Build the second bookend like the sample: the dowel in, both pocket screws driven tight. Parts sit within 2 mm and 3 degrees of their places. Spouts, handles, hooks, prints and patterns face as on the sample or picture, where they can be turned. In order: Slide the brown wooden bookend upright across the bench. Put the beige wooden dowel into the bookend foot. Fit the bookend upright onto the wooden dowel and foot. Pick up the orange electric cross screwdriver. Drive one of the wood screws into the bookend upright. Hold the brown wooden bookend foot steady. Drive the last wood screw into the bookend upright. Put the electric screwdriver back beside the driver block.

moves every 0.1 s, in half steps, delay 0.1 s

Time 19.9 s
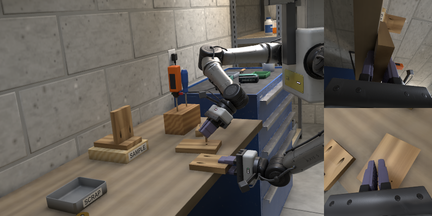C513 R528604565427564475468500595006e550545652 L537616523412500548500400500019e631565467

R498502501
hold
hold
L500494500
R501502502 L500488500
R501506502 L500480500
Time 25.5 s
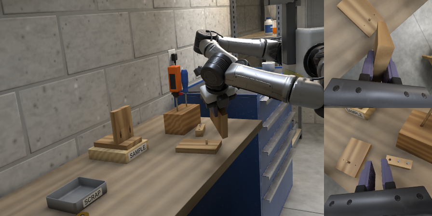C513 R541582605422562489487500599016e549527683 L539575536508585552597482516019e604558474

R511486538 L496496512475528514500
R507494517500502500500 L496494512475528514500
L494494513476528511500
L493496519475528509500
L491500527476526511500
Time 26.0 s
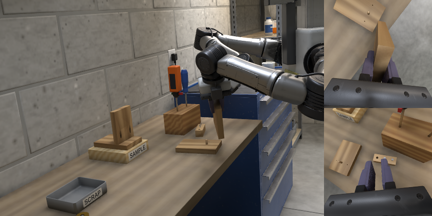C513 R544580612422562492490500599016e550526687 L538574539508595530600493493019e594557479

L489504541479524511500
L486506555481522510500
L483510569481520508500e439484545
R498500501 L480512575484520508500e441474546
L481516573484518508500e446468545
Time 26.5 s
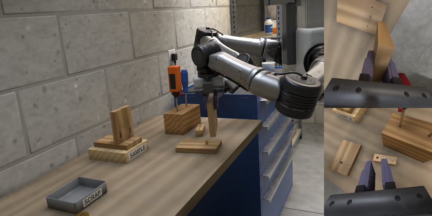C513 R543580612422562492490500599016e550526687 L535576552504599510597499474019e580554488

L483516566487516506500e450480547
L486516552489512505500e460490541
L490514535493508504500e472498530
L495514518e487506516
L499508506
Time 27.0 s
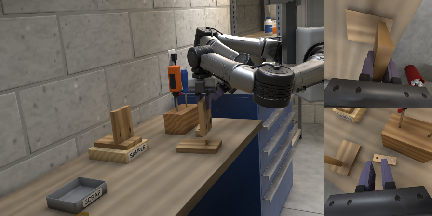C513 R543580612422562492490500599016e550526687 L531580566500600500593500463019e571552497

L501502502500500500500
L500502500
hold
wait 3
R500502500 L500500500
Re498492494 Le502490499
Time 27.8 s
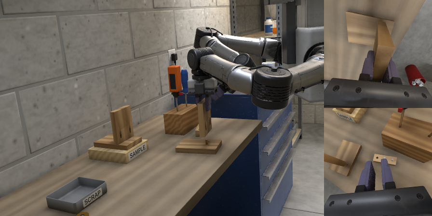C513 R543580612422562492490500599016e550526687 L531581566500600500593500463019e571552497

Re496490493 Le502486499
Re495488492 Le502482499
Re495494492 Le503486498
R500502500e495490492 Le503482498
Re495490492 Le503480498
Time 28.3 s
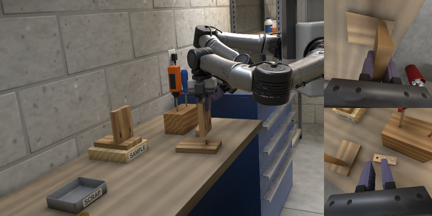C513 R543580612422562492490500599016e549524686 L531581566500600500593500463019e572549497

Re495488492 Le503478498
Re495488492 Le503476498
Re495488492 Le504476499
Re495486489 Le504476499
Re496486491 Le503474501
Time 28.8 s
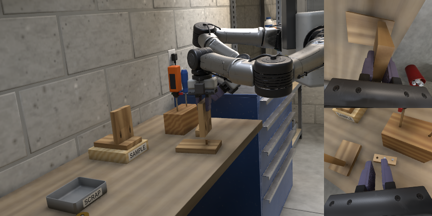C513 R543580612422562492490500599016e548520684 L531581566500600500593500463019e573543496

Re496488491 Le503476501
Re497488492 Le503476501
Re497488492 Le503478501
Re498490494 Le503480501
Re498490494 Le502480503
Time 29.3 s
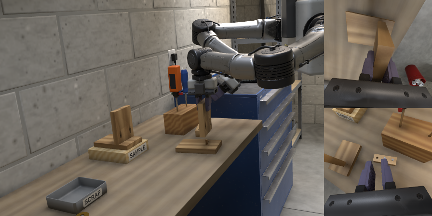C513 R543580612422562492490500599016e547517682 L531581566500600500593500463019e574537496

Re500488493 Le502476503
R500498500e499486491 Le502476503
Re500490493 Le502480503
Re499492496 L500498500e501486502
Re501494497 Le501488502
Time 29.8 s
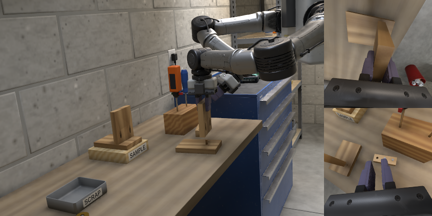C513 R543580612422562492490500599016e547514680 L531581566500600500593500463019e575531497

hold
hold
hold
hold
hold
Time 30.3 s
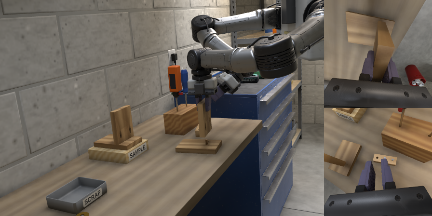C513 R543580612422562492490500599016e547513680 L531581566500600500593500463019e575531497

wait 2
L498498501
R501498504500502500500 L498498504500502500500 B500500502
R499498510 L497498509 B500500505
R499500513500504500500 L494498513500504500500 B500500508
R498500516500504500500 L492498517500504500500 B500500511
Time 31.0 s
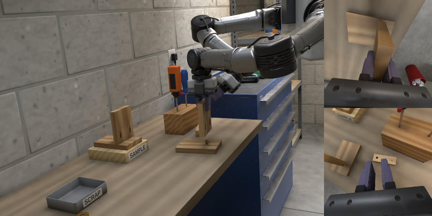C513 R543580612422562492490500599016e546513680 L531581566500600500593500463019e575531497

R499500520500506500500 L490498521500506500500 B500500513
R499500524500506500500 L489500527500506500500 B500500516
R499500527500508500500 L488500532500508500500 B500500518
R500500529500508500500e502496513 L486498533500508500500 B500500520
R499500532500508500500 L485498536500508500500 B500500521
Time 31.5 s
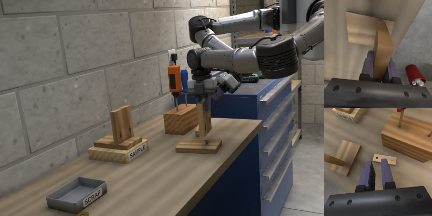C513 R543580612422562492490500600016e543514679 L531581566500600500593500463019e576531499

R498500533500508500500 L485498539500508500500 B500500522
R497500535500510500500 L484500541500510500500 B500500523
R500500536500510500500 L484498541500510500500 B500500524
R498500537500510500500 L483498540500510500500 B500500525
R498500537500510500500 L483498540501510502500 B500500525
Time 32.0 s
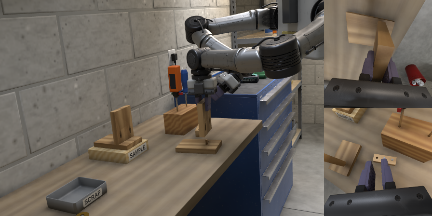C513 R543580612422562492490500599016e539514676 L531581566500600500593500463019e579532501

R498498537500510500500 L483498540501510502500 B500500525
R499500534500510500500e500496519 L483498540500508500500 B500500524
R498500533500510500500 L485498539500508500500 B500500523
R499500532501508502500 L485498536500508500500 B500500521
R500500529500508500500 L488500532500508500500 B500500519
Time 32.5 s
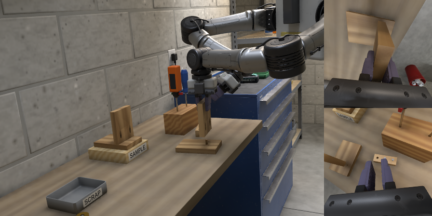C513 R543580611422562492490501599016e534514672 L531581566500600500593500463019e583532503

R499500527500508500500 L488500529500508500500 B500500518
R498498523500506500500 L490500525500506500500 B500500516
R499500520500504500500 L491498523500506500500 B500500513
R498500516500504500500 L492498517 B500500510
R499500510 L494498513500502500500 B500500508
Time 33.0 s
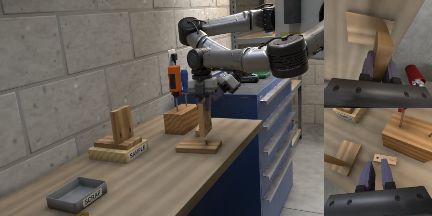C513 R543580612422562492490500599016e530515669 L531581566500600500593500463019e586533505

R499500506500502500500 L497500507500502500500 B500500506
L499500503
R499500503
hold
hold
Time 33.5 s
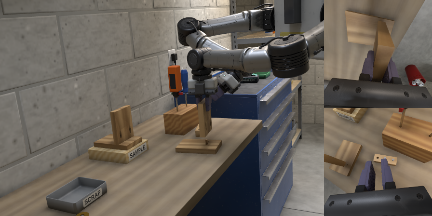C513 R543580611422562492490500599016e530515669 L531581566500600500593500463019e586533505

hold
L500502500
L500504500
L500508500
L500512500
L500516500
L498518501
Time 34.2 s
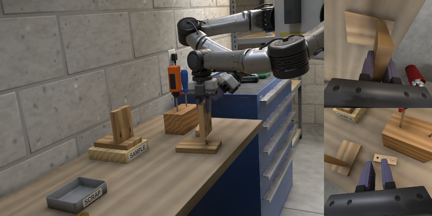C513 R543580611422562491490500599016e530515669 L531583566500600500593500463019e586534506

L497516499
L497514499
L499512498
L500512500
L501510502
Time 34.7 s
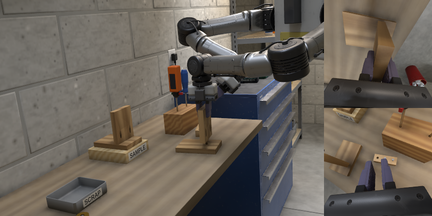C513 R543580611422562491490500599016e530515669 L531587565500600500593500463019e587536506

L501508502
L500506500
L500506500
hold
hold
R497490502498504494540 L500506500500500500507
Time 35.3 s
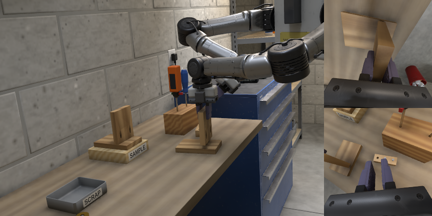C513 R543580611422562491490500599016e530515669 L531588566500600500593500463019e587536506

R491478504498510487540 L500510500
R483460507495520477540 L500514500
R478446507494528468540 L500518500
R472428509491536458540e505450559 L500522500e503508501
R471418510490542452540e509446561 L502528499e504514502
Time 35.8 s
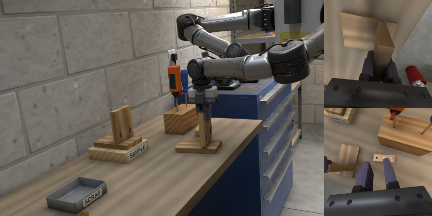C513 R540571612434575500506505600029e530510676 L531590566500600500593500463019e587537507

R469412511490544449500e511450557 L502532499
R471414510490542449500 L502536499
R466422513488536453500 L501530502
R459434517490528459500 L503528501
R450452526493520467500 L503532501
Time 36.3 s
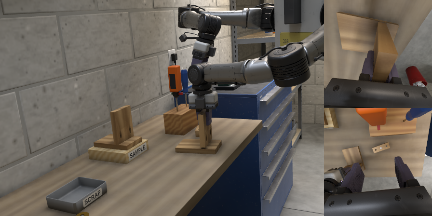C513 R530548616477597509544502590064e533498693 L531595565500600500593500463019e587540507

R443466530492512474500 L503532501
R438478536491506479500 L506530501
R435484540492502484500 L506530501
R440488537491500487500 L507532500
R447490532492500488500 L507538500
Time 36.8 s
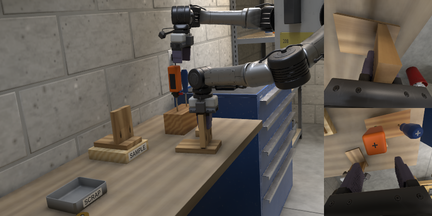C513 R514542624496600502549500587064e536499702 L531598565500600500593500463019e588541508

R463494524495500492500 L509540499
R477496515498500494500 L510540501
L510538501
R499500503 L510538501
hold
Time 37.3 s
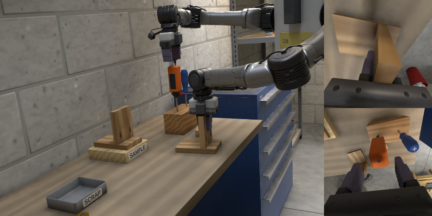C513 R508541627500600500549500587064e536500704 L531599565500600500593500463019e588542508

hold
hold
hold
R505502504
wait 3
R504508502 L510536501500498500521
R506518501 L509532499
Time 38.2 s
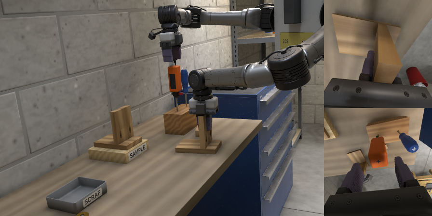C513 R508541628500600500549500587064e536500704 L531599565500600500593500463019e588542508

R506532501 L507526500
R506542501e501510504 L504520499500500500500
R504554502501498502500 L503512501
R504558502501498502490 L502504499
R503558501 L502496499
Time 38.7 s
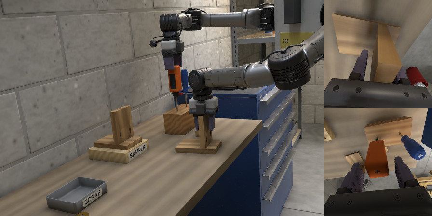C513 R509552628500600501548500588064e536504705 L531599565500600500593500463040e588541508

R502550499 L500486500
R500540500 L498472501
R499528498 L497462499
R500518500 L499450498
R500510500 L500442500
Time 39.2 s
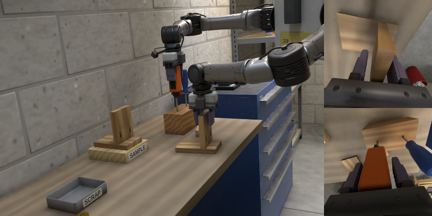C513 R509561628500600501548500588054e536509704 L531591565500600500593500463040e587538507

L500442500
R500502500500500500460 L500450500
R500502500500500500460 L500464500
R500502500500500500460 L500476500
R501502502500500500490
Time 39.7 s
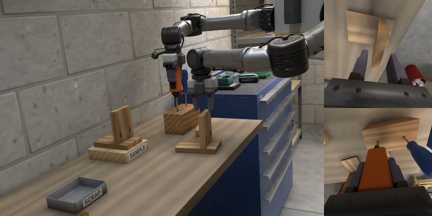C513 R509562628499600500548500588042e536509704 L531580565500600500593500463040e586532505

R501502502500500500490
R500502500501500502490
hold
L500500500
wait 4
R501494502 L507502500507496500534
R501484502 L515502497516490499500
